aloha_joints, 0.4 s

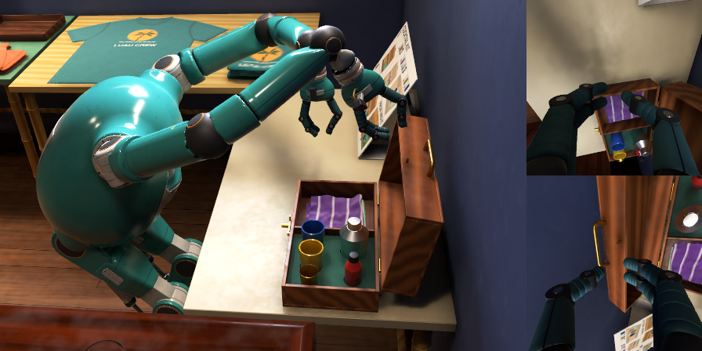R joints 146 60 -78 57 -92 86 29, 722 -232 1146, 59 2 -81, -81 0 -59, 26, tips 0 -22 145, 12 21 147, -12 21 147. L joints 138 48 -76 83 -75 94 57, 559 24 983, 12 -9 -99, 98 -16 13, 19, tips 0 18 145, 12 -18 147, -12 -18 146. Torso joints 326. Base. Camera 640 -1384 1825, -14 81 -57, 99 13 -6
[2.400, 0.837, -1.323, 1.441, -1.312, 1.633, 0.996, 0.15, 0.000, 0.018, 0.145, 0.012, -0.018, 0.147, -0.012, -0.018, 0.146, 2.546, 1.045, -1.361, 0.998, -1.606, 1.503, 0.511, 0.21, 0.000, -0.022, 0.145, 0.012, 0.021, 0.147, -0.012, 0.021, 0.147, 0.326, 0.000, 0.000, 0.000]

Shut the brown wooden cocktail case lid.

[2.453, 0.999, -1.340, 1.761, -1.385, 1.628, 0.926, 0.16, 0.000, 0.019, 0.145, 0.012, -0.018, 0.147, -0.012, -0.018, 0.146, 2.527, 0.919, -1.368, 0.750, -1.616, 1.457, 0.385, 0.20, 0.000, -0.022, 0.145, 0.012, 0.021, 0.147, -0.012, 0.021, 0.147, 0.326, 0.000, 0.000, 0.000]
